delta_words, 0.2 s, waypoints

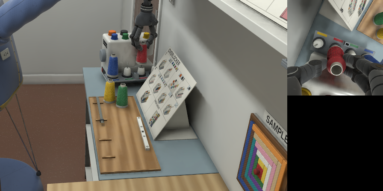R 50 677 1931, -1 100 0, -82 -1 -58, 31, tips 0 -27 175, 15 26 177, -15 27 177. Base. Camera 905, 3 45 89, 100 -8 0

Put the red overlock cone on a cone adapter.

R right 2 down 19 near 2 tipaway 0 close 15t500517494i500488496m500486495 B500500500
